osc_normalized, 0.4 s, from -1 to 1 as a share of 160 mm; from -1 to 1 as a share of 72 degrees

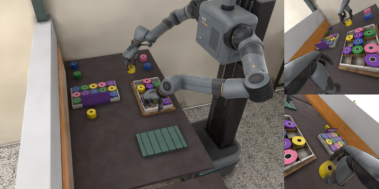R 484 -267 90, -1 -2 -100, 95 30 -1, 27, tips 16 15 124, 26 73 125, 6 44 66, -13 41 58. L 498 138 104, 0 1 -100, -64 77 1, 41, tips 17 -7 123, 27 -85 125, 6 -44 75, -13 -40 67. Base. Camera 865 1023 997, -25 -72 -65, -94 34 -1

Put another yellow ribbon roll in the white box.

[-0.046, 0.504, 0.013, -0.003, 0.002, 0.592, 0.74, 0.000, 0.000, 0.000, 0.000, 0.000, 0.000, 0.000, 0.006, -0.010, 0.000, 0.000, 0.000, 0.000, 0.000, 0.000, 0.000, 0.000, 0.000, 0.16, 0.000, 0.000, 0.000, 0.000, 0.000, 0.000, 0.000, 0.000, 0.000, 0.000, 0.000, 0.000, 0.000, 0.000, 0.000]
